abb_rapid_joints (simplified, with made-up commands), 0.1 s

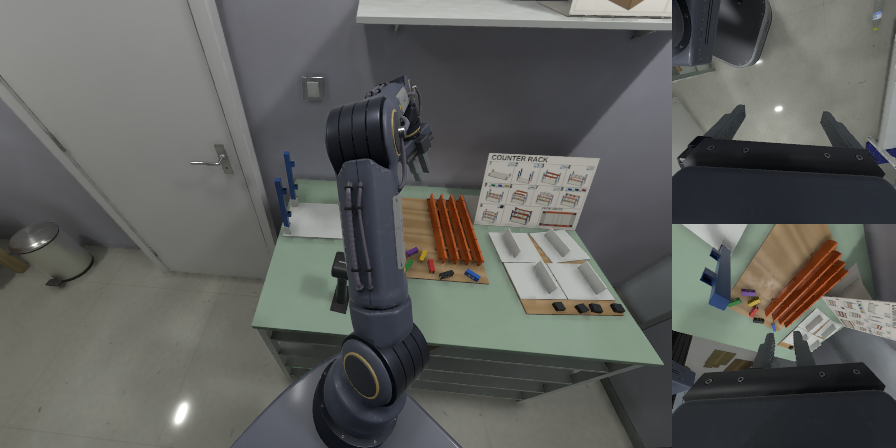R joints 6 31 -65 68 -10 78 125, 278 -647 289, -41 -24 -88, 2 -97 26, 26. L joints 43 -29 -22 123 -21 67 -39, 90 441 252, 0 0 -100, -34 94 0, 110. Torso joints 414. Base. Head -45 48. Camera 27 -56 743, 47 -47 -75, -71 -71 0
T_ROB_R: MoveAbsJ [6.0,30.9,-65.1,68.4,-9.9,77.8,124.7], v10, fine, tool0;
T_ROB_R: g_MoveTo 26.3;
T_ROB_L: MoveAbsJ [42.7,-29.4,-22.0,123.2,-20.7,67.0,-38.9], v10, fine, tool0;
T_ROB_L: g_MoveTo 110.0;
Set_torso [413.9];
Set_base [0.0,0.0,0.0];
Set_head [-45.1,48.3];

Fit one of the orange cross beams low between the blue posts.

T_ROB_R: MoveAbsJ [14.8,29.4,-63.6,66.6,-3.8,75.1,124.0], v400, fine, tool0;
Set_head [-44.9,48.3];
